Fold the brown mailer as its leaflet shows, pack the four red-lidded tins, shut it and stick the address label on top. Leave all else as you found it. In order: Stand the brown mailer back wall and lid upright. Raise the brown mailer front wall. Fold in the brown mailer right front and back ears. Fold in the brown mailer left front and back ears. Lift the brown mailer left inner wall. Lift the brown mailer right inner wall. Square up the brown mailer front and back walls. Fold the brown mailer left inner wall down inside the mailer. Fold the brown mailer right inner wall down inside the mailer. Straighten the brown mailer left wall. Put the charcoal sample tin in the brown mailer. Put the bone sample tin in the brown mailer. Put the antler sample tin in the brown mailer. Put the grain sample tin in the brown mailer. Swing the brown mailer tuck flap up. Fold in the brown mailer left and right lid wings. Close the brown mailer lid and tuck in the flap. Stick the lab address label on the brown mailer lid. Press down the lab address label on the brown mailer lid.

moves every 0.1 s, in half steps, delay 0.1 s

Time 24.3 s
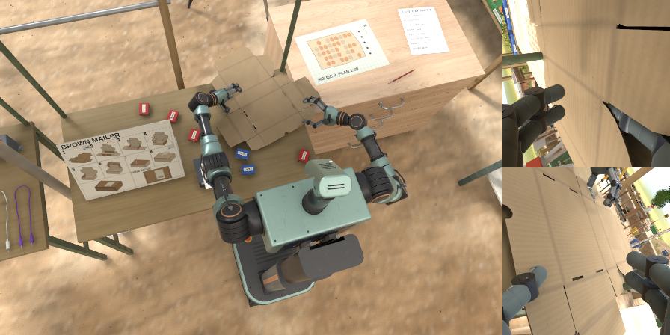C571 R582879446416539537496426567079t500451645i512548646m488548646e661859349 L503890472564556553449582474044t500531645i512470647m488470647e486841366

R402490502426512500500
R402492502428512499500
R403500503433510501500 Lt500502501
R401512504442510501500
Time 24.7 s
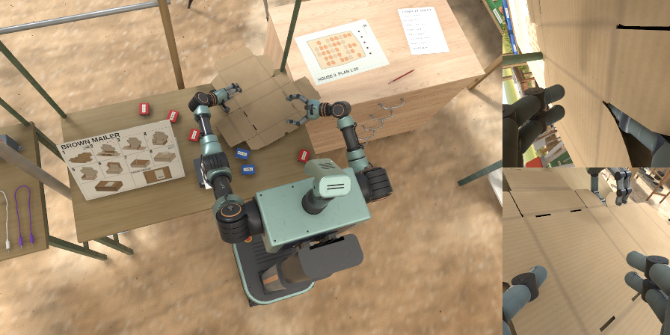C571 R562878447418553521503468595080t500451645i512548646m488548646e637867359 L503890473564556553449582474044t500531645i512470647m488470647e486841366

R411536506464506501500
R423556508484502499500
R455562505497500499500
R481556503
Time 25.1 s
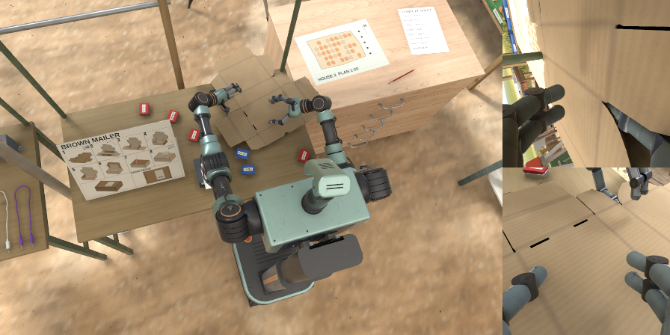C571 R544888448418556511506490599080t500451645i512548646m488548646e613868366 L503890473564556553449582474043t500530646i512470647m488470647e486841366

R499544498 Lt500503500
R502532499
R502526499
R504528498 Lt500503500
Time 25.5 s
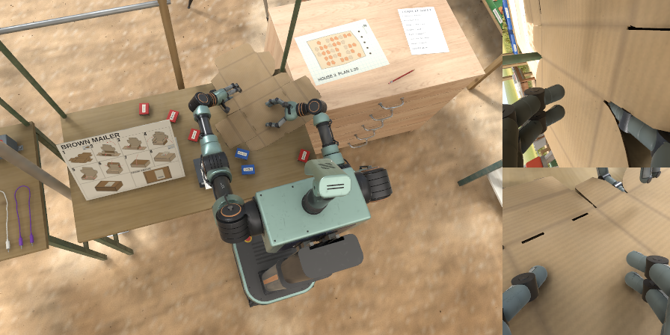C571 R543894449417555512507489599080t500451645i512548646m488548646e612868365 L503890472564556553449582474044t500531646i512470647m488470647e486841366

R503530496
hold
Rt500499501 L500500500
hold
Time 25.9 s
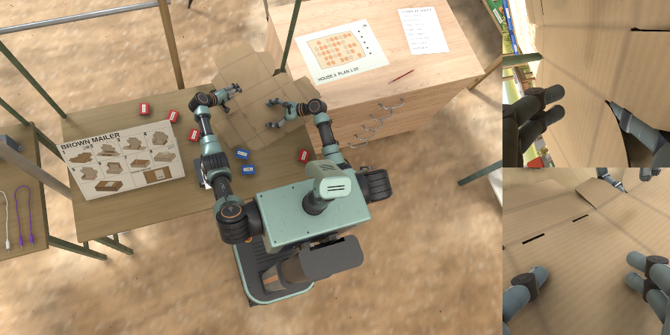C571 R543894449417554511507490599080t500451645i512548646m488548646e613867366 L503890472564556553449582475045t500532645i512470647m488470647e486840366

Rm500500501 L502498499500502500500t500501500
Rt500499501 L503494494505510506500
L507490487515518512500t500500501
Rt500499501 L511484483522524516500
L513480482524524517500t500497500
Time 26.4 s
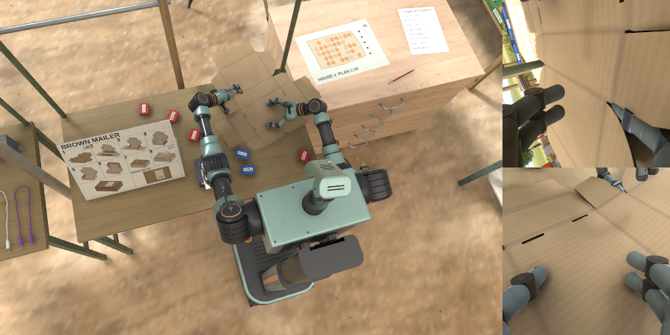C571 R543894449417554511507490599080t500451645i512548646m488547647e613867366 L504889471565555552443581485048t500535646i512470647m488470647e486841366

L514478479529526517500t500494499
Rt500500501 L517476476532526515500t500493499
L517476473534526514500t500492498
L519478472534526514500t500491498
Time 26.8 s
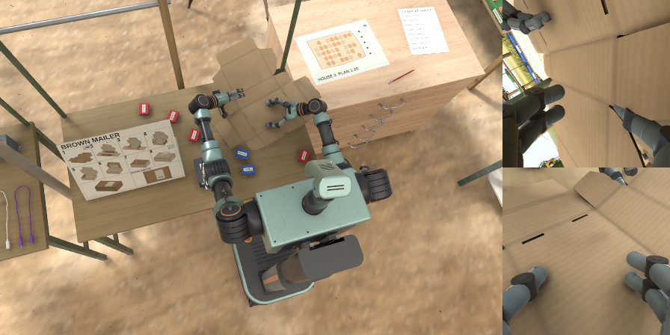C571 R543894449417554511506491599080t500451645i512548646m488548647e613867366 L506885467568552551434574512049t500537647i512470647m488470647e487847361

L521482471532524515500t500490498
Rt500499501m500501500 L525486469531522516500t500490498
L525488471531520516500t500490498
L525490471530520514500t500490498
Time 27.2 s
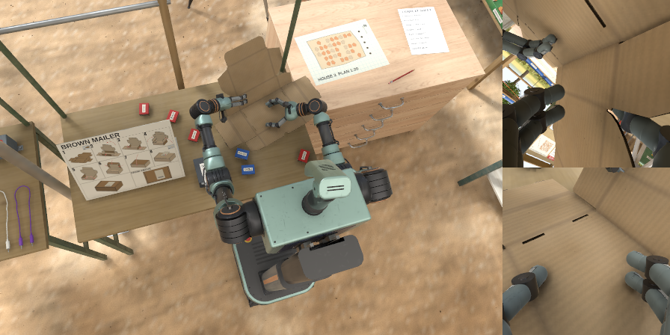C571 R543894449417554510506491599080t500451646i512548646m488548647e613867366 L509882461570549552430560538046t500533645i512470647m488470647e489853355

R501528497 L525494471529518512500
L525498471528516510500t500492499
L525502471528514510500
L525506469527514509500
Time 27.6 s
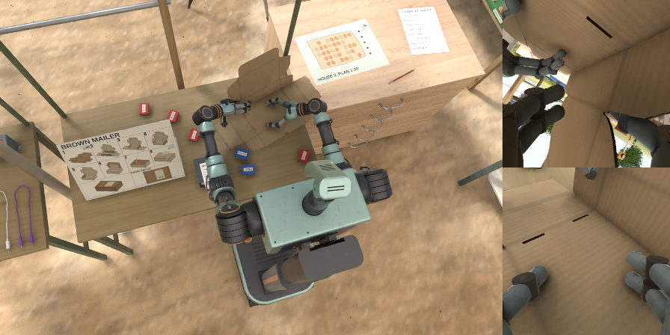C571 R543894449417554510506491599080t500451646i512548646m488548646e613867366 L513881455572545553430544557042t500529645i512470647m488470647e492859349

L523510470526516507500t500495500
L521512471523516506500t500496500
Rt500498501 L519514472521514505500t500498500
L519518472518512504500
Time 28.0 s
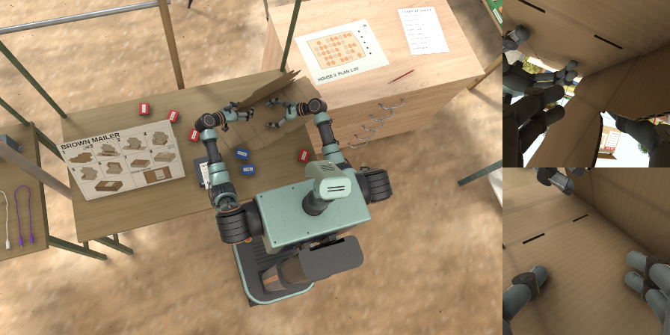C571 R543894449417554510506491599080t500451646i512548646m488548646e613867367 L517882450574540554434528570040t500527645i512470647m488470647e494863343

Rt500498500 L519520472515510503500t500499500
L517522476513508502500t500500499
L513516482t500501500
L509510491502504499500
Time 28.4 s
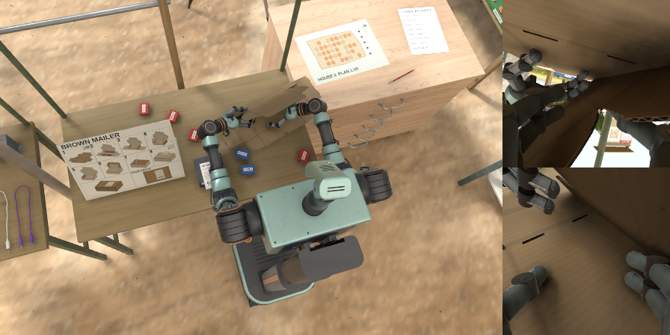C571 R543894449417554510506491599080t500451645i512548646m488548646e613867367 L520886444577536553438518576043t500530645i512470647m488470647e496866337

L506508495
Rm500501501 L503506501497500499500
L496494513492496497500
L487480532484492495500
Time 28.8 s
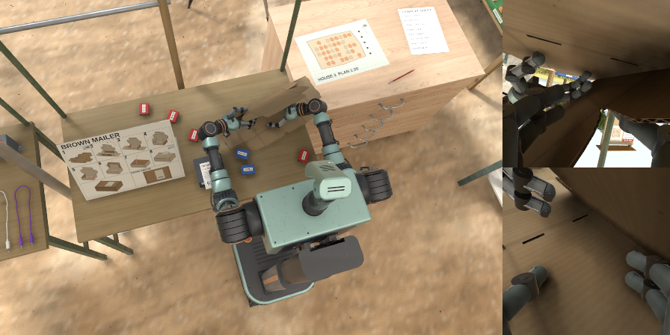C571 R543894449417554511507491599080t500451645i512548646m488548647e613867366 L520885444576536553438520576043t500530645i512470647m488470647e496866337

L480474544473486491500
L476476549465482489500
Rt500498501 L472484551459478485500
L469490548458478484500t500500501
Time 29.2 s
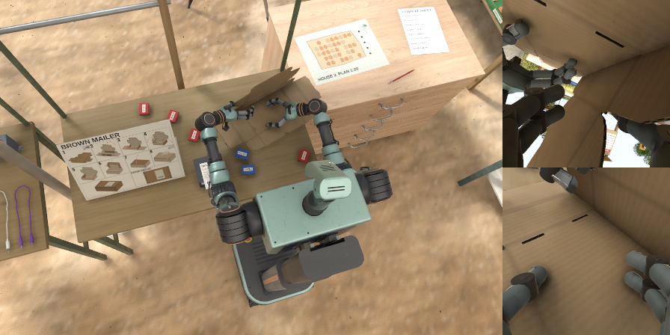C571 R543894449417554511507490599080t500451645i512548646m488548647e613867366 L516881452574542553433537564042t500530645i512470647m488470647e494862344

Rm500502500 L469496545457476482500
L470500538461478482500t500501500
L467494515473484487500
L460482492485490492500
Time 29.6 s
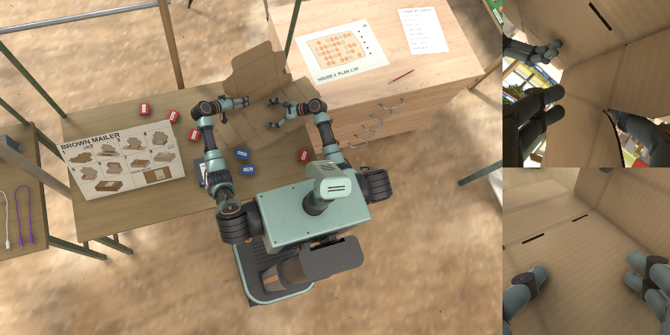C571 R543894449417554511506491599080t500451646i512548646m488547647e613867366 L510881461571548552431560540043t500530646i512470647m488470647e490855353

L452472473
Rm500503500 L448466466
Rt500498500 L443464460
L443464460
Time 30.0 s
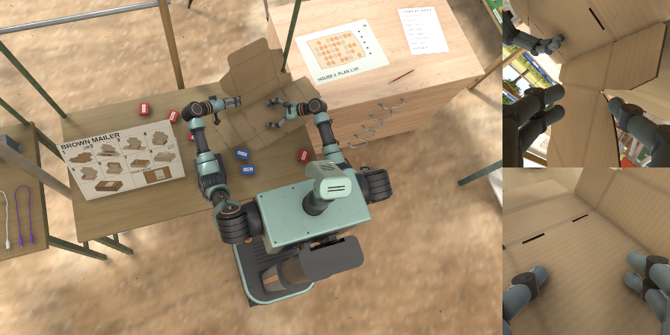C571 R543894449417554510506491599080t500451646i512548646m488548647e613867366 L500875455570549552431563535043t500531646i512470647m488470647e484855351

L464476474
L484490490
hold
hold
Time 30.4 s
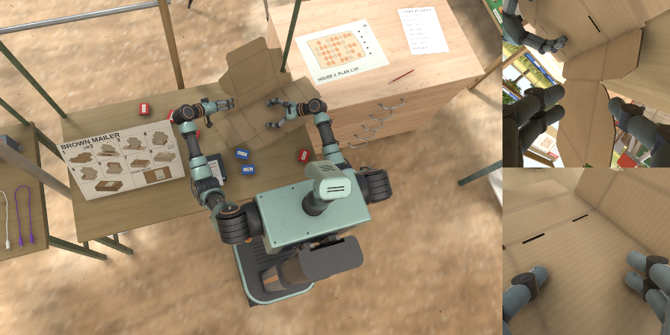C571 R543894449417554510506491599080t500451645i512548646m488548647e613867366 L494871450571548552431563535043t500531646i512470647m488470647e478856346

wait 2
L499502503
L498504505
hold
Rm500503500
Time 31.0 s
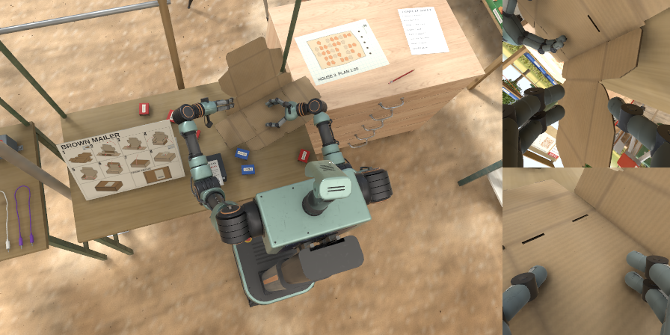C571 R543894449417554511506491599080t500451645i512548646m488548647e613867366 L494871451571548552431563535043t500531646i512470647m488470647e478856347

L499500503
hold
R503524496t500503500i500495500m500497500 L500500500497498499500
R503512496t500511500i500487500m500488500 L500494496484482490500
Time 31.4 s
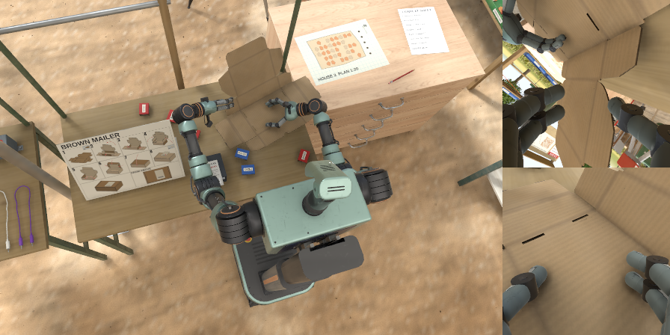C571 R543894449417554510506491599080t500451645i512548646m488548646e613867366 L494871451571548552431563535043t500531646i512470647m488470647e478856347

R503494496 L499486489470462482500
R503470496t500512500i500488500 L501480484463452476500
R505446497t500510500i500488500m500488500 L501478481460450476500
R522436504t500511500i500488500m500488500 L503478480460452476500
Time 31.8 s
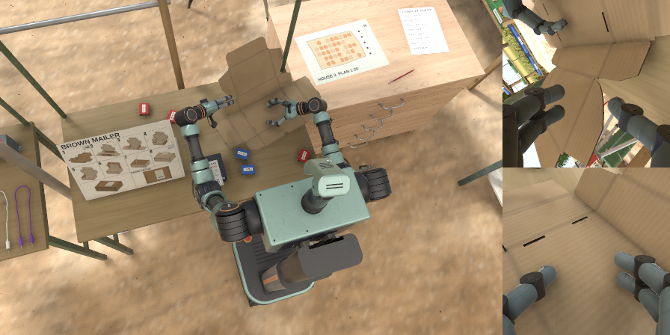C571 R543891449418556511507490599057t500462645i512534646m488538646e612868366 L493869450562552559435576503043t500531646i512470647m488470647e479860343

R540440513t500511500i500495500m500488500 L502480483459452474500
R553442520500502500500t500505500i500495500m500495500 L502480486459452474500
R553448520t500505500m500495500 L502482487463454476500
R535468511t500509498i500492499m500493499 L502488490477470485500
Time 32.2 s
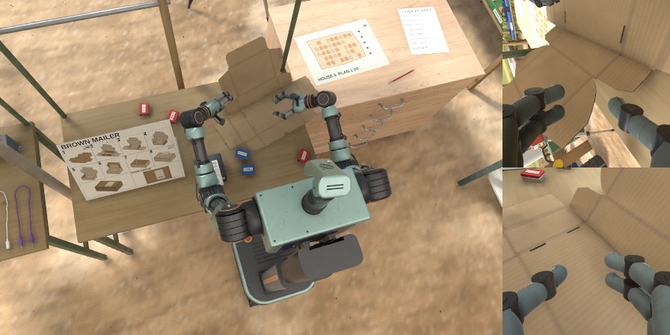C571 R552879452418556512508489599037t500472645i512525646m488527647e618866369 L493865447551559562455580461043t500531646i512470647m488470647e483862340

Rt500503500i500499500m500497500
Rt500507499i500495499m500495499
R497498499t500497501i500503500m500501500
R499498498
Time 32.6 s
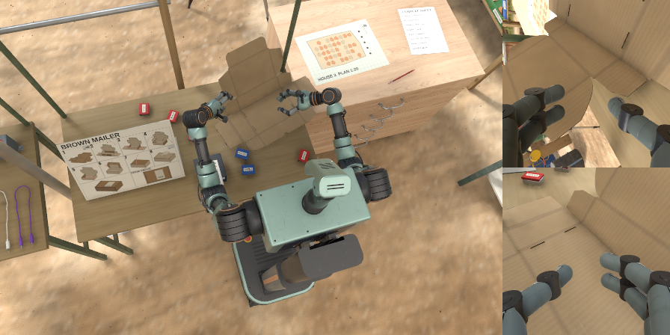C571 R555876453418556512508489599026t500479645i512521646m488522646e623865371 L493864446548561562462579451043t500531646i512470647m488470647e484862340

Rt500496501i500503501
L503498496
L502496495
hold
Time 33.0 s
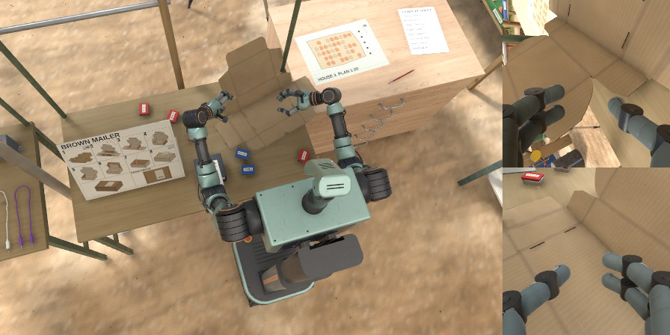C571 R555876453418556512508489599032t500475646i512524647m488523646e623865371 L493864446548561562462579452043t500531646i512470647m488470647e484862340

hold
hold
B500498501
B499491506
B497479513
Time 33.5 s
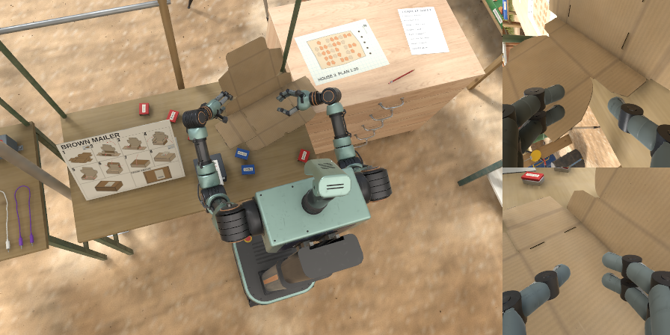C571 R555876453418556512507489599032t500475646i512524647m488523646e623865371 L493864445548561563462579452043t500531646i512470647m488470647e484862340

B495465521
B494452528
B493443534
B493438538
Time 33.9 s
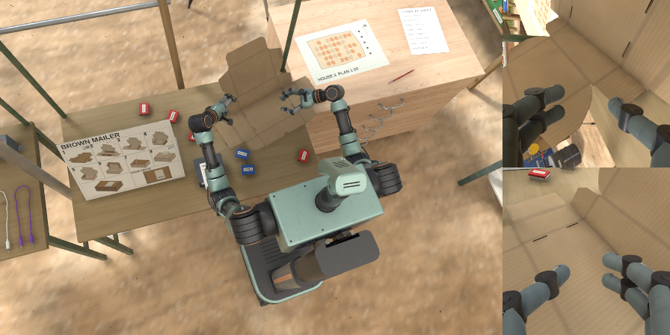C571 R561876454417556506500489599032t500475646i512524647m488523646e636865379 L501863442543561566466579449043t500531646i512470647m488470647e501862337

B493434540
B493433541
B493434541
B494438539
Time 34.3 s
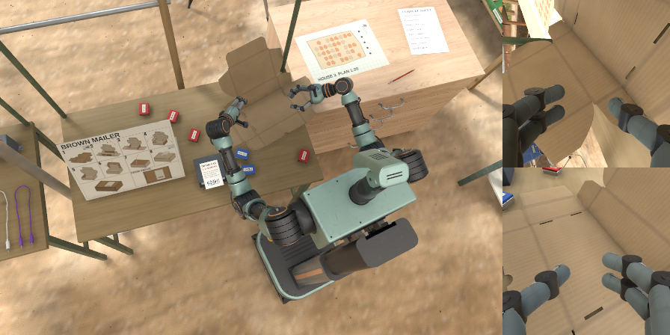C571 R569876458417556497490489599032t500475646i512524647m488523646e649865388 L510864440536561570472579446043t500531646i512470647m488470647e518862334

B494445534
B495454528
B496466521
B497479513
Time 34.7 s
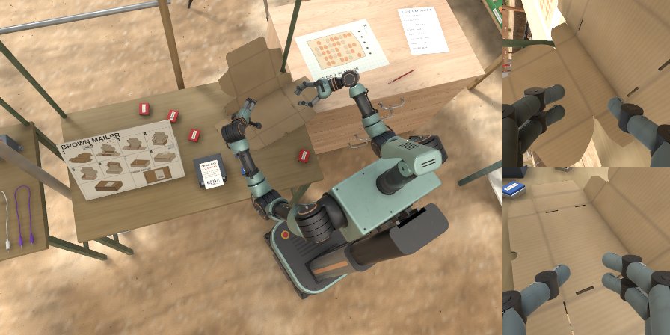C571 R578876462418556489480490597032t500475646i512524647m488523646e664865402 L521863438529561573477579443043t500531646i512470647m488470647e540862334

hold
hold
hold
L501498497
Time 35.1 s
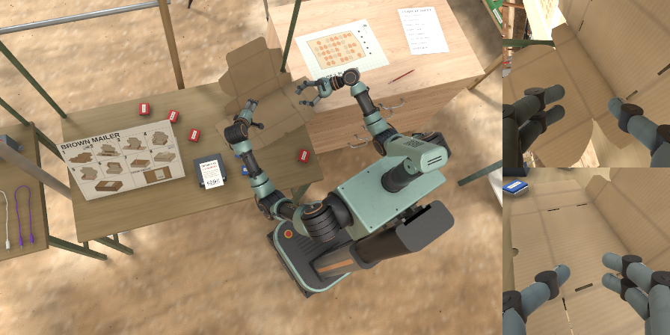C571 R577876462418556488479489597032t500475646i512524647m488523646e665865403 L520864438529561574478579443043t500531646i512470647m488470647e542862334

hold
hold
hold
hold
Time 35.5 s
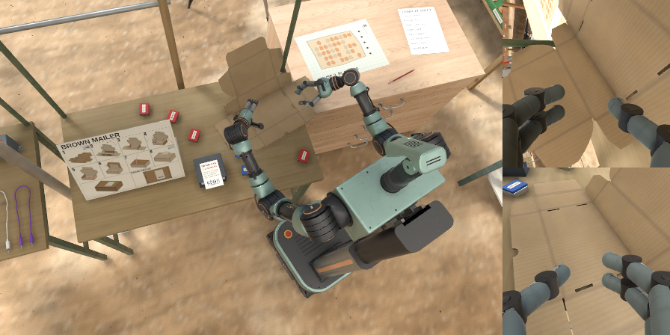C571 R578876462418556488479489597032t500475646i512524647m488523646e666865403 L521863438529561574478579443043t500531646i512470647m488470647e542862334

hold
R515500477530494502500t500495500i500505500m500506501 L514508518488482477500t500495500i500505500m500505500
R533504456559488505500t500494500i500506500 L528520537479466455500
R545506443575484506500 L541524549472456442500t500495500i500505500m500505500
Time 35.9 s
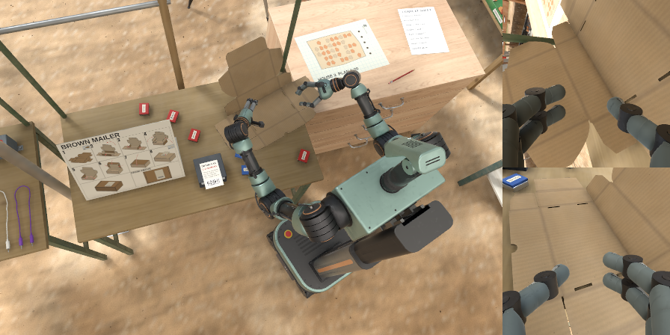C571 R579877460418557494477477594036t500473646i512526647m488526647e667866401 L522865440529562573490578438039t500529646i512472647m488472647e543862335

R544504446575484506500m500503500 L540526547472456442500t500494498i500505499m500505499
R540506447574484504500 L536524547472456442500t500499500i500501500m500501500
R539508446575484506500 L534528548471456441500
R539508446575484506500 L536526547472456442500
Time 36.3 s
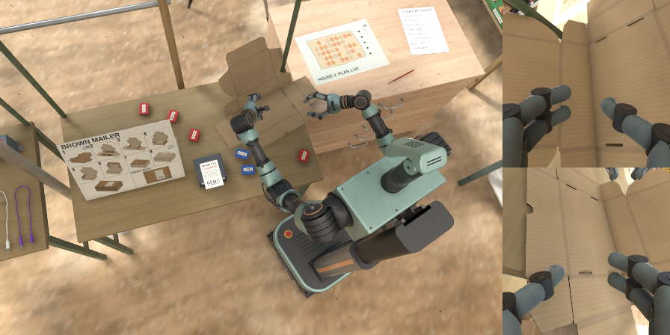C571 R589878448415550516469428562044t500469646i512530647m488530647e684872378 L531871451534563569545554429031t500524645i512476646m488476646e550859346

R540510447573484505500 L535530545471460445500
R537514454565486504500 L527542538473480460500
R530522462554488504500 L512560532476504479500
R519532472540490504500 L505570522479516490500
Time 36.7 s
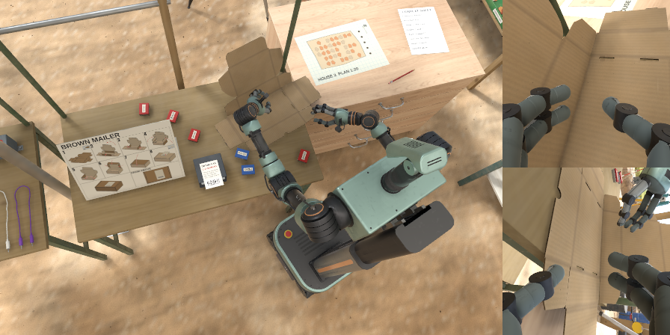C571 R595880440412539527467409524044t500469646i512530647m488530647e694870365 L537879459541565564568525431032t500525646i512476646m488476646e551855352

R509546486522494502500 L498570510487516498500
R503556494 L499564503494510501500
R501560497 L499548498
R501548497 L501530497
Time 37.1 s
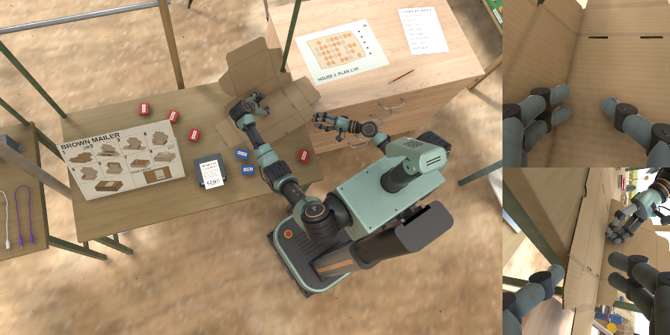C571 R597890438410534529468406510044t500469646i512530647m488530647e698868357 L537893462548569554561518423032t500525646i512476646m488476646e546846359

R501528497 L500526496501500502500
L500530496
hold
hold
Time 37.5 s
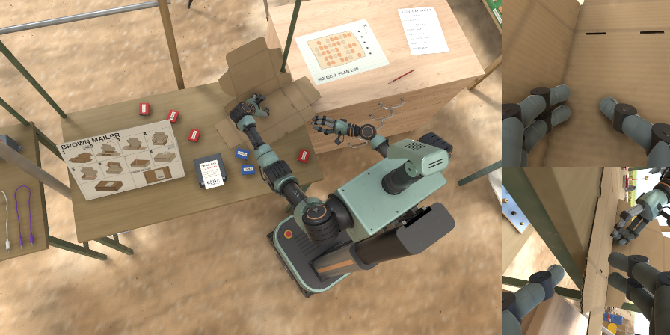C571 R597895437410534529468406510044t500469646i512530647m488530647e696869356 L537894461549568555561519423029t500523644i512476646m488476646e545845360

Lt500504502
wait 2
Lt500505503
R496502505
R495502507
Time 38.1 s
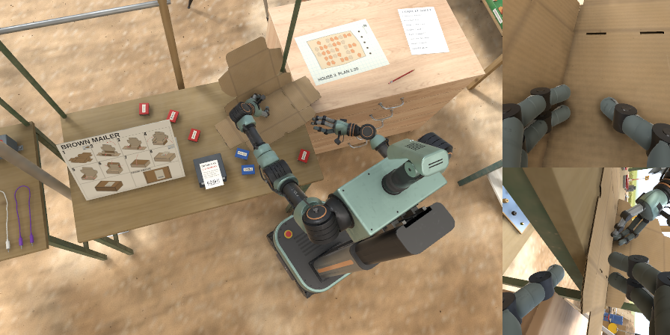C571 R597895437410534529468406510044t500469646i512530647m488530647e695869356 L537894461549568555561518423030t500523644i512476646m488476646e545845360

Lt500506503
R497502504
hold
hold
R483500511 Lt500506502
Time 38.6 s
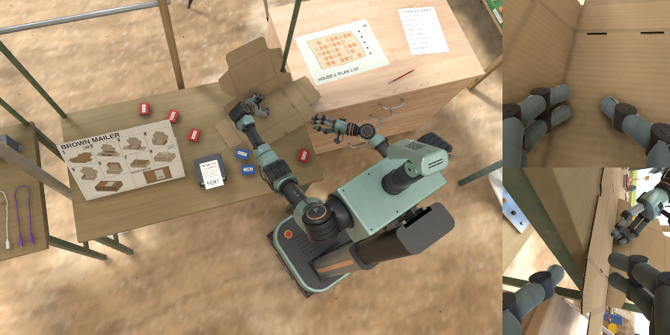C571 R597895438410534529468406510044t500469646i512530647m488530647e695869357 L537894461549568555561518423031t500524645i512476646m488476646e544845360

R468500521
R458498528 Lt500507502
R461498529
R467496524
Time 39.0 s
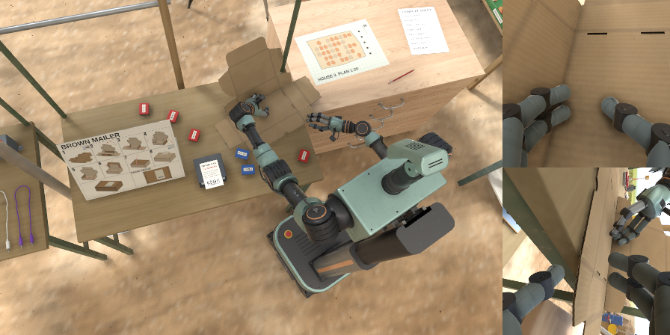C571 R591895441410534529468406510044t500469646i512530647m488530647e689871359 L537894461549568555561518423031t500524645i512476646m488476646e544845360

R473492518 Lt500507503
R480486510499500498500
R488482504498498496500
R488480499498492492500
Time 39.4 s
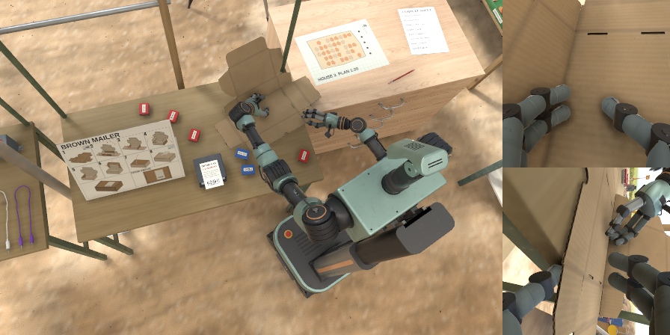C571 R586893444411535528467406510044t500468646i512530647m488530647e682872361 L537894461549568555561518423032t500525646i512476646m488476646e544844360

R486482498496488488500
R481484499496486484500 Lt500507502
R478484498496484484500t500504499
R475484495495484482500t500507499
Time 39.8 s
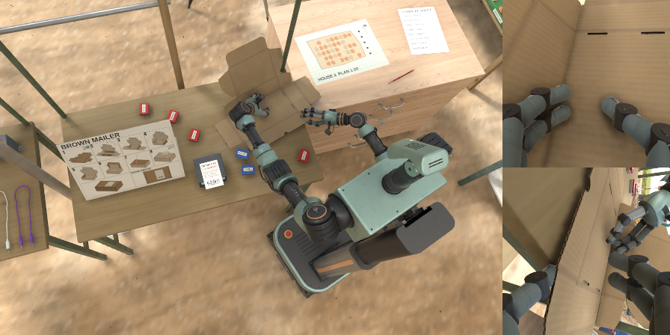C571 R585890443412543521458410509050t500463646i512530647m488530647e680873365 L537894462549568554561518423032t500525646i512476646m488476646e544844360

R472484494495484482500t500510499
R467480492495480478500t500512499 Lt500507502
R461476493495476473500t500515499
R454470499494476471500t500519498
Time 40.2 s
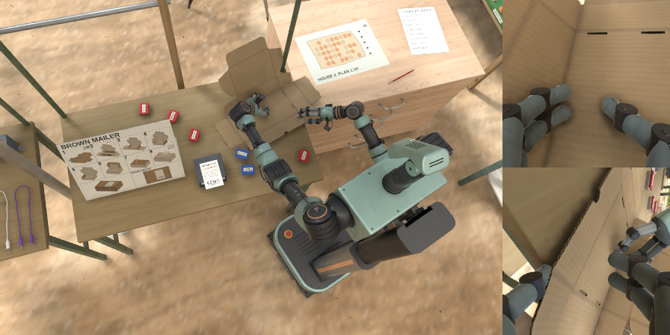C571 R582888443419558509442419504056t500457646i512530647m488530647e672874372 L537894462548569554561518423031t500525645i512476646m488476646e544844360

R453464504495478473500t500522497
R454458515496488484500t500527496
R469468523498498492500t500518496
R476472533500504500500t500512497 Lt500508502
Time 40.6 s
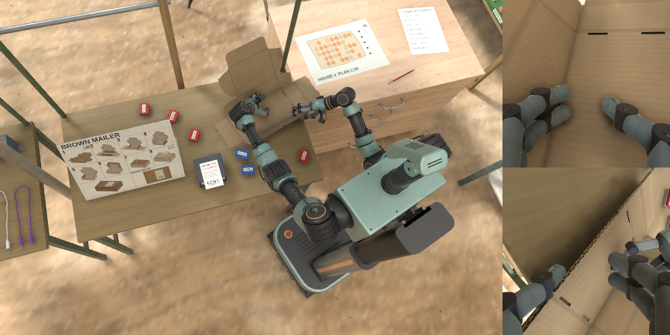C571 R575883444430571498429430498040t500473645i512530647m488530647e655871381 L537894462549568555561518423032t500525645i512476646m488476646e544844360

R478478536501504502500
R473484539t500505499
R471490540t500503499 Lt500508503
R474498541t500501500
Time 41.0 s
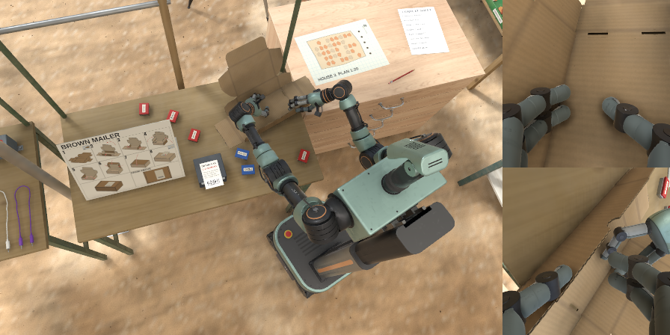C571 R570879450430571499429430500036t500477644i512530647m488530647e650868388 L537894462549568555561518423032t500525645i512476646m488476646e544844360

R474506541t500500499
R476514540t500498500
R478518536t500497501
R486516525t500497501
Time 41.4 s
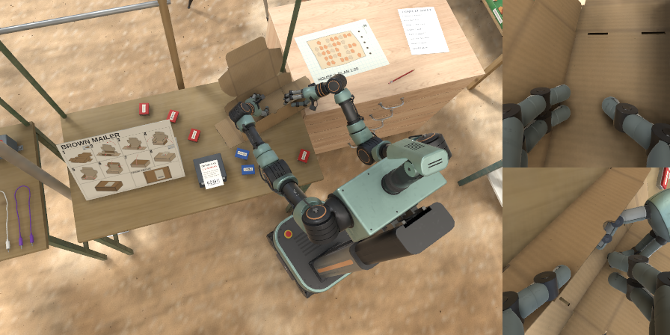C571 R566880457430571499429430500038t500475644i512530647m488530647e647865394 L537894462549568555561518423032t500525645i512476646m488476646e544844360

R495508512t500496501 L502530495t500508502
R509498486t500494502
R521488467t500492502
R531490450t500492502
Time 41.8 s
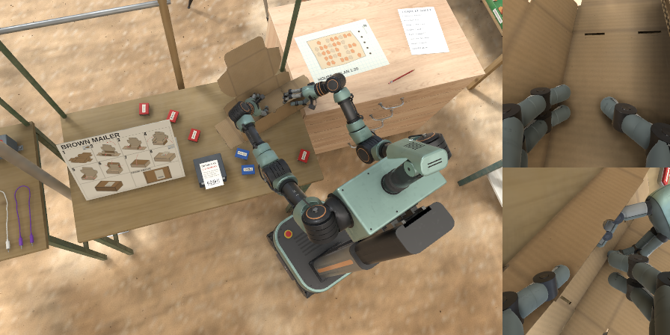C571 R566880457430571500429430500040t500473645i512530647m488530647e647865395 L536894462549568555561518423030t500524645i512476646m488476646e544844360

R535498446t500494501
R533514447500496500500t500496501 Lt500510503
R530524453
R518520470500496500500t500501500
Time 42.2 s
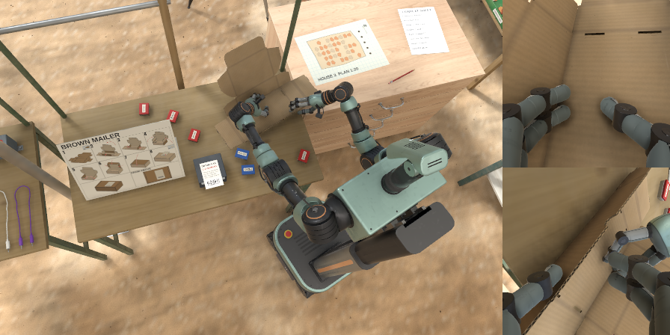C571 R573880446430571499429430499047t500466646i512530647m488530647e651869386 L536894462548568555561518423030t500523645i512476646m488476646e544845360

Rt500503499 Lt500511503
hold
hold
L502528495
